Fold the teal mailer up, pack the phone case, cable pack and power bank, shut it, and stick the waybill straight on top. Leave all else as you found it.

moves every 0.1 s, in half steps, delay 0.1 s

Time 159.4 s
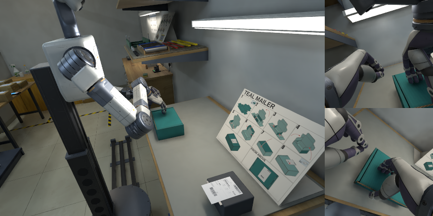C527 R475630503485599505597514519060t515508625i521583626m504582626r488585622l473583610e465601415 L480620528575562478434571474000t515460625i521449626m504449625r488448622l473447610e354597569

R514450425498500488500t500510500i500488500m500487500r500488500l500490500e520482440 Lt501495499i500503499m500501500
R517462400496500484500t500510500i500490500m500494500r500488500l500495500e516476410
R518466393498500483500t500510500i500494500m500494500r500495500l500496500e508472400
R517468391498500483500t500502499i500497499m500497499r500496500l500498500e498468394 Lm500501499
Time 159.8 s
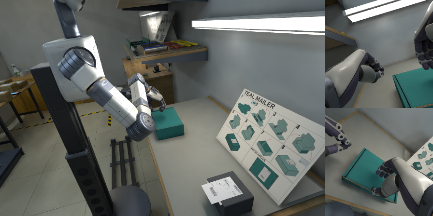C527 R478620487494600504598505519034t515521625i521569626m504570626r488570622l473572609e468596399 L480620528575562477434571474000t515459624i521449626m504450625r488449621l473447610e354597569

R517470396496500484500t501508498i499494499m500495499e495464396
R515474408496500484500t500503499i500498499m500498499e492460407
R513478425496500488500t501510498i500496499m500498499e489462420
R508486451498500492500t500497501i500502501m500501500e491472448
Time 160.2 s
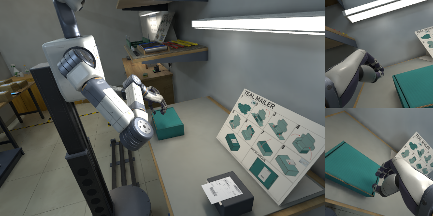C527 R482614466506600502598494519023t515527623i521565624m504566625r488568622l473570609e466588379 L480620528575562478434571474000t515459624i521449626m504450625r488449621l473447610e354597569

R505494479t500503500i500499500m500499500
Rt499497502i500503501m500502501
R501500502
hold
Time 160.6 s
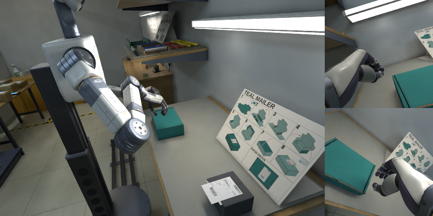C527 R483613462508600502598492519023t515528624i521566625m504566625r488568622l473570609e465586375 L480620528575562478434571474000t515459624i521449626m504450625r488449621l473447610e354597569

Rt500499500 L501498497
L504494491501504497500t500497499i500503499
R500500500 L511486483499510494500
L520476474499516489500e514510493
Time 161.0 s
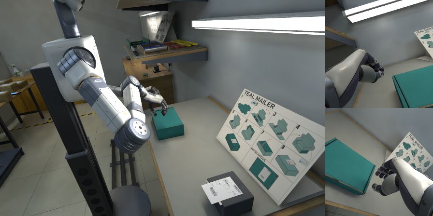C527 R483613462508600502598492519026t515527625i521567625m504567625r488568622l473570609e465586376 L480619527576561476434572476000t515459624i522449626m504450625r488449621l473447610e355597569

L525468462498524488500i499503499e522516491
L527466452501530488500e529518491
L527464445502536490500e536520492
L526468439505540493500e544520490
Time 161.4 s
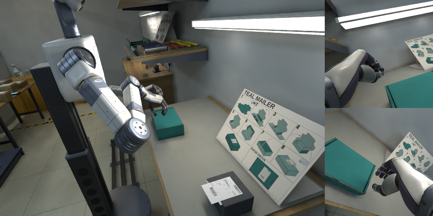C527 R483613462508600501598492519026t515526625i521567625m504567625r488568622l473570609e465586376 L485612517575555462437577487000t515459624i521449626m504450625r488449621l473447610e361601567

L524476439508542498500e549520490
L523486445514542504500e555520489
L523500454518538513500
L522512465522534520500
